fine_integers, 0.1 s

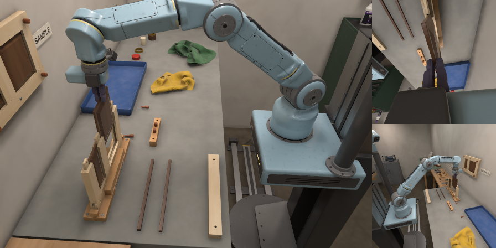R 677 172 280, 0 0 -100, 100 0 0, 5. Base. Camera 408 843 745, 3 -77 -63, -100 -6 2
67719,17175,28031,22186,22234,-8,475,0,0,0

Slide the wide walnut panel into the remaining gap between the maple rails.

67734,17168,24815,22180,22222,-2,0,-1,-2,0
